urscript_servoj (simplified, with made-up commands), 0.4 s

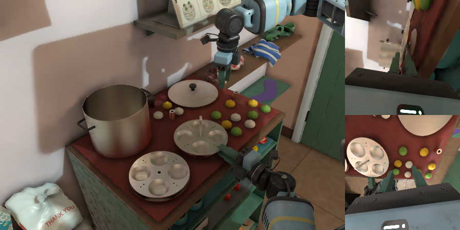R joints 117 71 -103 112 90 -83 49, 429 -380 179, 0 0 -100, -14 -99 0, 48. L joints 35 0 -80 83 -76 -49 4, 389 -180 42, 87 -50 -1, 0 1 -100, 16. Torso joints 468. Base. Camera 304 495 699, 28 -75 -60, -95 -32 -4
right: servoj([2.0345, 1.2353, -1.8057, 1.9513, 1.5778, -1.4555, 0.8470])
right: rq_move(144)
left: servoj([0.6140, -0.0022, -1.4016, 1.4530, -1.3295, -0.8549, 0.0739])
left: rq_move(219)
set_torso([0.468])
set_base([0.000, 0.000, 0.0000])

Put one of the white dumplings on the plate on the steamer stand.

right: servoj([2.0298, 1.2389, -1.8075, 1.9557, 1.5728, -1.4500, 0.8440])
left: servoj([0.5691, 0.1576, -1.3713, 1.7195, -1.1392, -0.8845, -0.1325])
